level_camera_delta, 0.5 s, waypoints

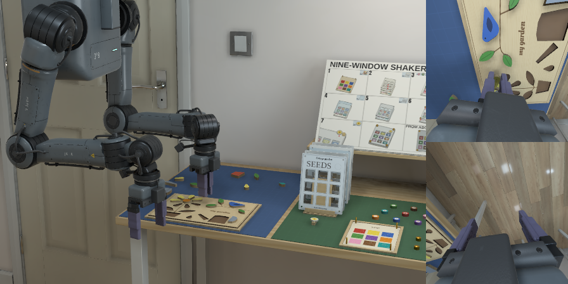R -172 656 1579, 0 100 0, -55 0 -84, 94. L -27 673 1907, 1 100 1, -60 1 -80, 15. Base. Camera 720, 0 26 97, 100 0 0

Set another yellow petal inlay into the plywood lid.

R500500500 L478514481499494501485 B500500500
